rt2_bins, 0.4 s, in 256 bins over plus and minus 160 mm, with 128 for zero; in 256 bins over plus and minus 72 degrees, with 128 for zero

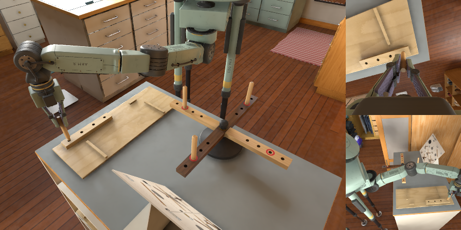R 764 -388 129, 0 0 -100, 74 -67 0, 13. Base. Camera 1224 162 685, -71 -22 -67, -27 96 -2

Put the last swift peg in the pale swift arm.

0 121 185 152 128 128 129 239 128 128 128
